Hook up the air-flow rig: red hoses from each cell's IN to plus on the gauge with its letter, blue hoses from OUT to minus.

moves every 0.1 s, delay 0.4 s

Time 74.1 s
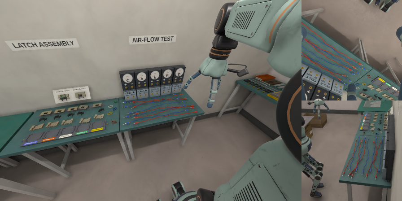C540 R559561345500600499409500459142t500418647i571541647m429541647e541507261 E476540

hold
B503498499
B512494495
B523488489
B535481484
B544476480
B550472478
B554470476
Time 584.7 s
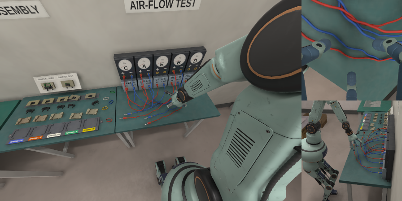C554 R540642354499592539585480550073t500455647i539523647m461522646e546512283 E490554

R445499483487495498500
R446499484488495498500
R446500484488495499500
R445500485489495499500
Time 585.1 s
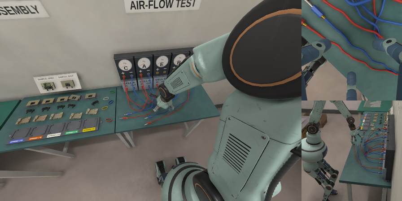C554 R518642346499598521580489559073t500455647i539523647m461522646e540512284 E490554

R445500486490495499500
R445500487491495500500
R445499490491495500500
R445501495493496500500
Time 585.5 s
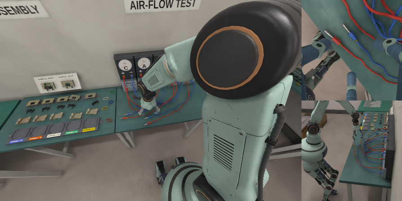C554 R495642338501600503575497566073t500455647i539523647m461522646e530517287 E490554

R445504499494497501500
R455513501494498501500
R471524502494499499500
R485529501495500498500
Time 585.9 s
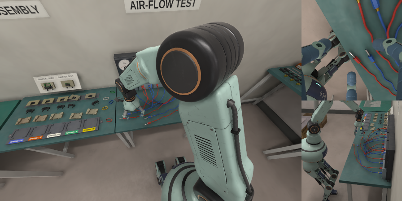C554 R471641332503599489570505571073t500455647i539523647m461522646e517524292 E490554

R494527500496501497500
R499518499
hold
R501501500
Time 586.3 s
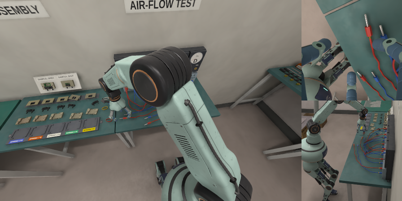C554 R453646332505598480568511573073t500455647i539523647m461522646e504536298 E490554

hold
hold
R504501500
R511503501
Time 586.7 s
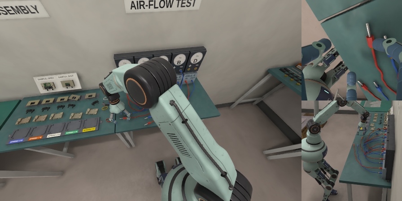C554 R451654331508597477569512572073t500455647i539523647m461522646e500543301 E490554

R517506501500499500500
R520510501500499501500
R515513501500499501500
R508516501500499500500
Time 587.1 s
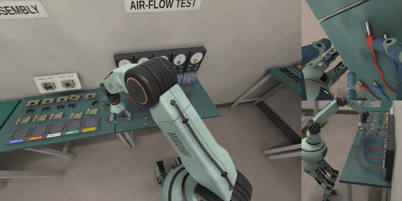C554 R452655332507597477569512572073t500455647i539523647m461522646e500543301 E490554

R502516500500499499500
R500513500
R500507497499500499500
R501503492
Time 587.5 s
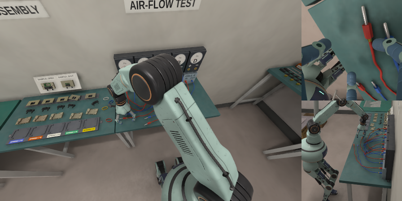C554 R459659332507597477568513573073t500455647i539523647m461522646e503541302 E490554

R501501488500500500500
R501501487
R501500487i500499500
R501500488
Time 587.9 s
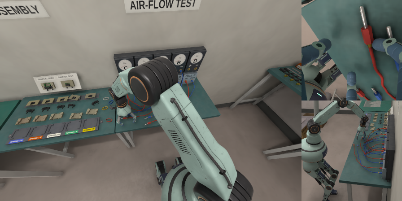C554 R459664331508597476567512573073t500455647i539523647m461522646e502545304 E490554

R501495491500499501500
R501488496500498503500t500501499i499499500m502499499
R500486500498496507500t500508493i489494487m511494486
R501491502496492511500t500512488
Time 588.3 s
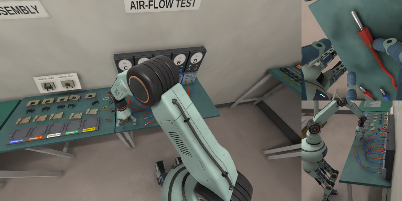C554 R460664326508597476567512573074t500455647i539523647m461522646e502542301 E490554

R501495502496490514500t500512487i490495487m510495488
R501496502496489514500t500510492i492495495m509495496
R501497501497489514500i491495498m509495499
R501497501498490514500i495497499m504497500
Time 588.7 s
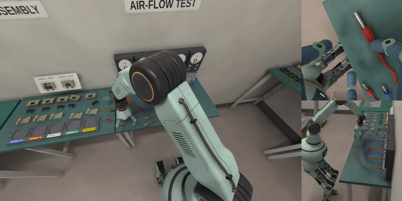C554 R460660324502597475563518576060t500460643i533519642m468518640e504538300 E490554

R501497501499490515500t500503499i495497499m504497500
R501497500501489515500t500505499m502499500
R501498500502489514500t500499499i497498499m503498499
R501498500503490514500t500500499i495497498m505497498
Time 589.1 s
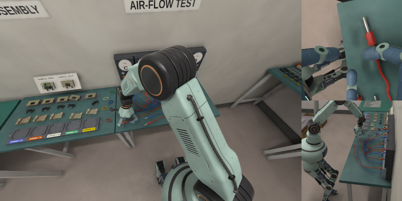C554 R460658324486594469544534583036t500472633i522513633m479512633e509536301 E490554

R500498501505490515500t500503500i500500501m501500500
R500497501506490514500t500503499i499499499m502499499
R500498501507490513500t500504501i502501501m498501501
R499499501508490513500m498501501
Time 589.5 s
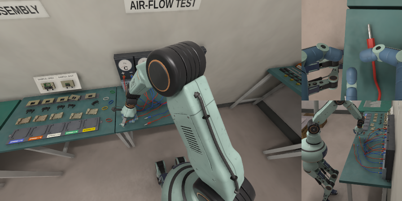C554 R459657325471590467522540589029t500474632i519511632m482511632e514534303 E490554

R499500501510490512500i501501501
R499501501511490511500
R498501501511490510500
R498502501512490510500
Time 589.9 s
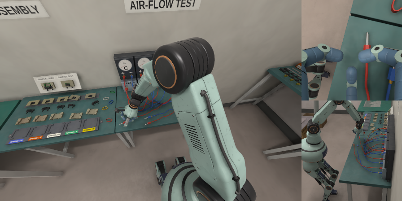C554 R459656325457585470501533594026t500478632i518510632m483510632e517533303 E490554

R499502502513490509500
R499502501513490507500
R499502501514490506500
R498503501514490506500
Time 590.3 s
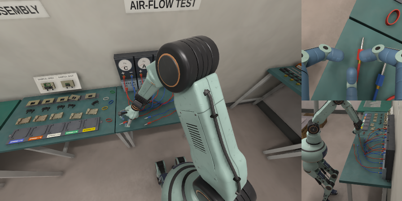C554 R457656326447581477483516597027t500478633i518511632m482511633e519532303 E490554

R498503501514490504500
R498503501514491503500
R498503500513491503500
R498503501512492502500
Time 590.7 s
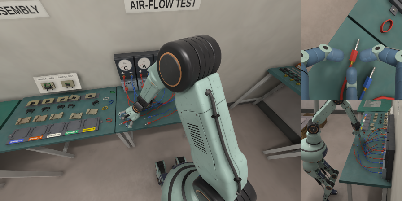C554 R457657327441579485468494595027t500478633i518511632m482511633e520531303 E490554

R499502501508495501500
hold
R500500500501499500500
hold
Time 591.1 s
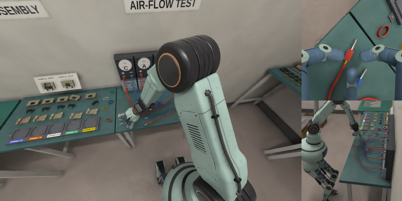C554 R456658328438578493457474586027t500478633i518511632m481511633e519531303 E490554

Rt500502500i499500500m501499500
R498502502500497500500t500502499i498499499m502499499
R495505504500492501500t500504498i496497498m505497498
R494508505500488501500t500501499i499499499m502499499
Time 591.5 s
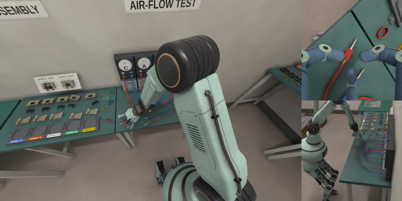C554 R455658328438578495454469583027t500478633i518511632m481511633e519531302 E490554

R494509505500486501500t500503499i497498498m504498498
R495509504501485501500t500499501i501501501m499501501
R496510503501484500500
R497511503500487500500
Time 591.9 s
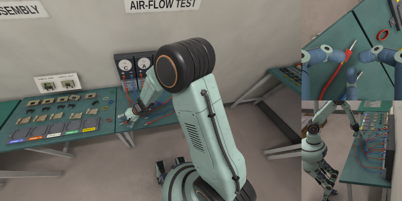C554 R454660329438578490448468579021t500481632i516509631m484509632e518533304 E490554

R499512502500493499500
R500511501499497499500
R500510500
R500507500
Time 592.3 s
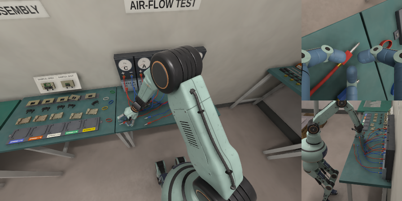C554 R452664330441578477432468565021t500481632i516509632m484509632e516539309 E490554

R500504500t500501501i500500501
Rt500504501i496498501m503497501
Rt500504501m503497500
Rt500505500i496497500m503496500
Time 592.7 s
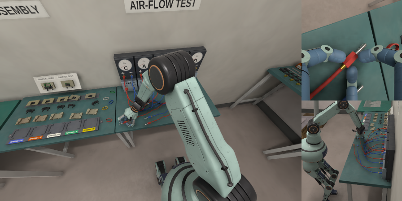C554 R452668330443578474428469563022t500481632i517510632m484510632e514544312 E490554

R498504501t500505500i495497500m504496500
Rt500502500i495497500m501498500
Rt500499500i495497500m499499500
Rt500501499i498499499m501498499
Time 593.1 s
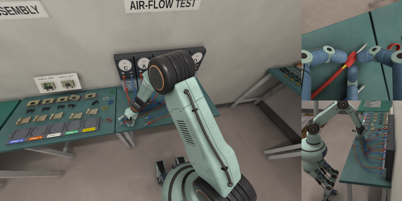C554 R452668330444578474428470563016t500484633i514508633m487509633e514544312 E490554

Rt500503498i496498497m504496497
Rt500505498i495498497m505496497
Rt500504498
Ri497498498
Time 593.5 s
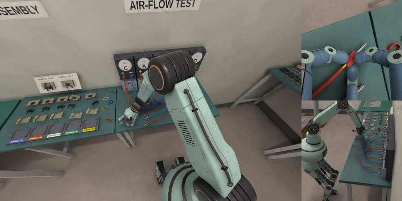C554 R452668330443578474428469563012t500485633i511506633m487508633e514544312 E490554

Ri498499499
hold
hold
R499502500
R499498500
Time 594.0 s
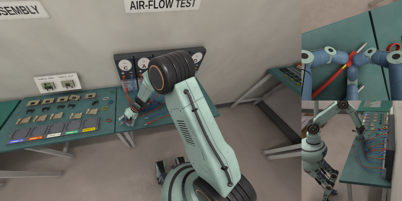C554 R452668330443578474428469563010t500486632i509505631m488508633e514544312 E490554

R499494500i499499501m504495497
R499489500i501500501
R500489500i501501502m503495497
hold
hold
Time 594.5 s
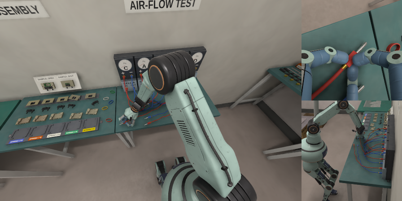C554 R452668330443578474428469563010t500486632i509505631m488508633e514544312 E490554

R500499500t500503498
R505491502500501500500t500505497i498498499m505494495
R512482504501503500500t500506496i497497498m507493494
R521474505501506500500
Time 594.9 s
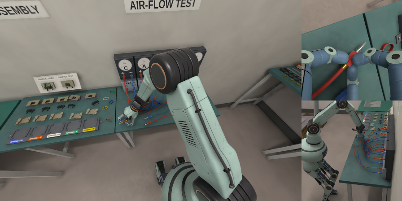C554 R452664330443578474428469563010t500486632i509505632m488508633e515541310 E490554

R528470505499510500500
R536470505497513499500i498499499
R543470503496515498500
R545473502496517498500t500507496m507492493
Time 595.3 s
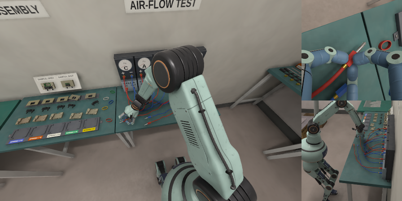C554 R455661331443578476430469564010t500486633i509505632m488508633e518538309 E490554

R544476502496518498500t500508495i498499499m508491492
R543480502495517498500i497498498m509491491
R542482503495518498500t500509494
R540485503495518499500i497498499m510490491
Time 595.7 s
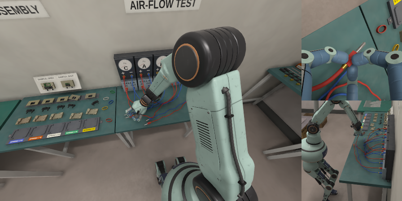C554 R470648333440578484443471577009t500486633i508504631m488508633e529526301 E490554

R538487503496518499500
R537489503496518499500t500508494i499499500m510490490
R537490503496518499500
R537490504496518499500
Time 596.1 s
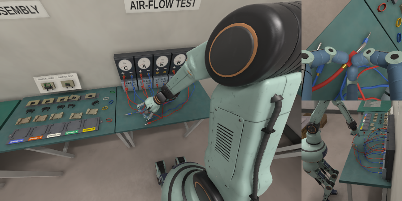C554 R488638334439579496465478591009t500486633i507504630m488508633e540516291 E490554

R536491504496518499500t500509494i499500502m510489490
R536492504497518500500
R535493505497518500500
R534493506497518500500
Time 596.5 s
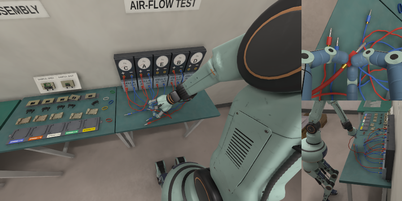C554 R505633336440579507491484598008t500486633i507504630m488508633e547511283 E490554

R534494506497518500500
R535494507497518501500t500506496i501501501m507492493
R536495509497518501500t500507495i501500501m508491492
R536496510497518501500m507492493
